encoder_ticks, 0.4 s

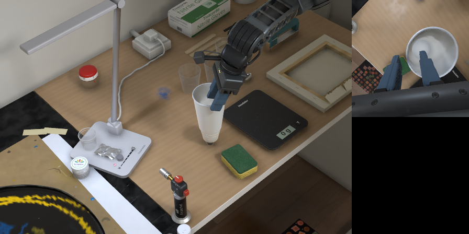R joints -8 54 -85 104 -142 93 46, 610 487 211, 25 23 -94, 84 -53 9, 34. Torso joints 475. Camera -228 1278 1278, 56 -44 -70, -66 -75 -5
1951,2661,1083,3226,427,3104,2570,34,475

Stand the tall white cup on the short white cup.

1971,2718,1059,3329,487,3154,2651,45,475
